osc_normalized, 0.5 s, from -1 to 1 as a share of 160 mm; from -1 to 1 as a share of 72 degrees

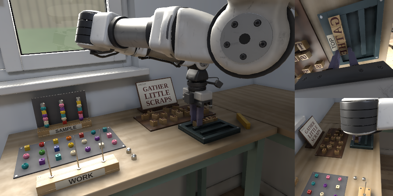R 517 -310 26, 1 0 -100, -94 35 -1, 25. Base. Camera 129 339 336, 67 -69 -27, -72 -69 -6

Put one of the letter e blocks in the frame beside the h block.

[0.003, -0.005, -0.003, 0.000, 0.000, 0.000, 0.27, 0.000, 0.000, 0.000]
